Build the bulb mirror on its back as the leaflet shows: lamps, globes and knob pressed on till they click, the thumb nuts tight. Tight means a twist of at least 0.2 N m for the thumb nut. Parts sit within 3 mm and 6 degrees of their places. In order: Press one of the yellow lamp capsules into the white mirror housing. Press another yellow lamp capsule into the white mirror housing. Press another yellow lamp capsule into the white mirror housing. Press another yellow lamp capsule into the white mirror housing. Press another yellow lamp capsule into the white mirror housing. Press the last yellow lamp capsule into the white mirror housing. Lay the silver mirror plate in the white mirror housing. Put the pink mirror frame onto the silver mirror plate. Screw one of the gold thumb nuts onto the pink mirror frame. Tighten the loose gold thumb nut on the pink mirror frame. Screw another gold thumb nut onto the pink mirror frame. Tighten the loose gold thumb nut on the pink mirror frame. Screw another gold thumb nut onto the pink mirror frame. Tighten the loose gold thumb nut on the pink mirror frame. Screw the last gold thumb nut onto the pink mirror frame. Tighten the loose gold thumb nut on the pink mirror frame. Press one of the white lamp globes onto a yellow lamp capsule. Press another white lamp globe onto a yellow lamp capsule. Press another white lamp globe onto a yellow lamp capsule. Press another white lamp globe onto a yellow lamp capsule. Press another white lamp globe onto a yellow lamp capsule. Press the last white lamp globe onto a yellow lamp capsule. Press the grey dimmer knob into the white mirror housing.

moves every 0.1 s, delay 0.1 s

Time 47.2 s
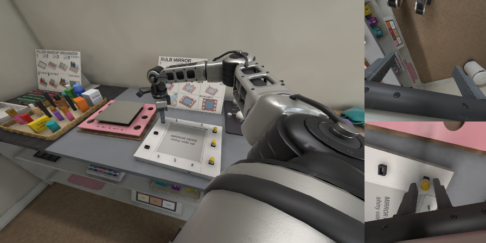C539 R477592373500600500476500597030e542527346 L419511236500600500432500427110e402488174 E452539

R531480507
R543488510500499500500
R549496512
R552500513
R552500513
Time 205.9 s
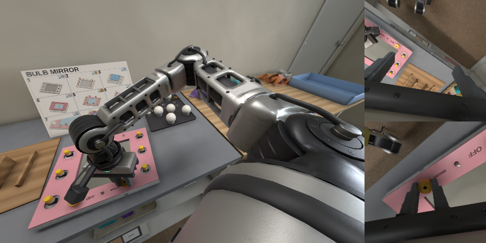C539 R455597294500600500403500522024e507524341 L419510236500600500432500427110e402487174 E452539

R500500499500557500500e500498500
R500500500500557500500
R500500500500558500500
R500500500500558501500
R499500500500557501500e499498499
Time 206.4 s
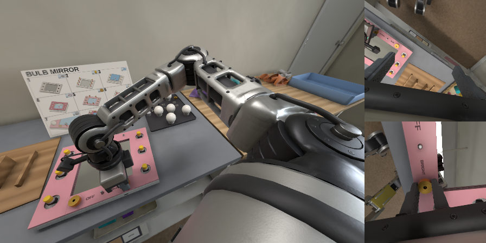C539 R456597294500600500472500596024e507524341 L419510236500600500432500427110e402487174 E452539

R499500500500557500500
R499500500500558500500
R499500500500558500500
R500500500500558500500
R500500500500557500500e499498499
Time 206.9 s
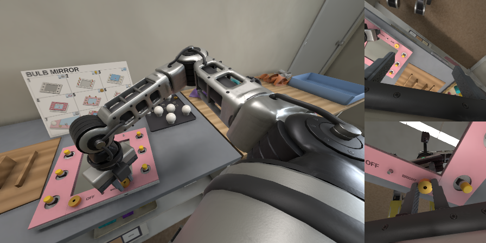C539 R456597294500600500570500572024e507524341 L419510236500600500432500427110e402488174 E452539

R500500500500557500500
R500500500500558500500
R500500500500558500500
R500500500500557500500e499497499
R500499500500549500500
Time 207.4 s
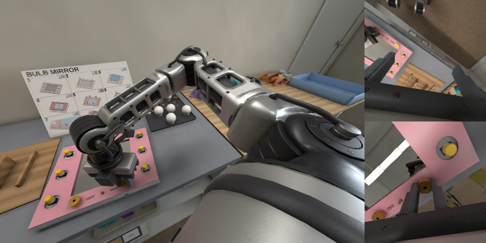C539 R455597294500600500594500466024e507524341 L419510236500600500432500427110e402488174 E452539

R500499500500527500500
R500499500500509500500
hold
hold
R500499500500499500511
